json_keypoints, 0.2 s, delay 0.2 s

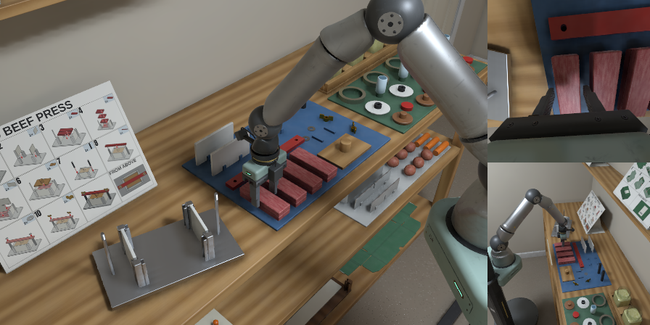R 487 -230 38, -1 1 -100, -77 -64 0, 55. Base. Camera 624 676 892, -7 -77 -63, -99 10 -1
{"arm": {"points": [487.8, -230.9, 158.3, 515.7, -206.1, 38.3, 458.3, -254.1, 38.3]}, "base": [0.0, 0.0, 0.000]}

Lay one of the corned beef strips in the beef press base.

{"arm": {"points": [486.8, -229.7, 159.3, 510.5, -209.5, 39.5, 463.8, -248.5, 39.1]}, "base": [0.0, 0.0, 0.001]}
